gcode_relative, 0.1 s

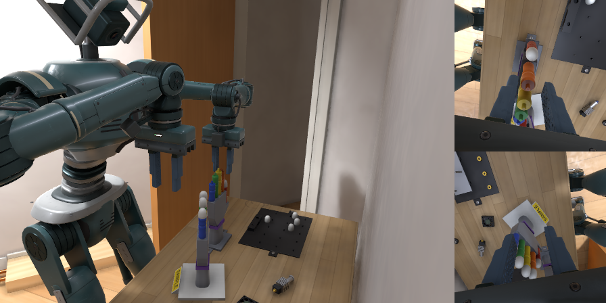R 360 -179 301, 0 0 -100, -100 -1 0, 35. L 353 128 223, 0 -1 -100, 100 0 0, 30. Base. Camera 721 -747 596, -36 88 -32, 92 38 3

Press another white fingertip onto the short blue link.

T2 G91 G1 X13.0 Y7.8 Z4.4 A0.0 B0.0 C-0.4 S30.4
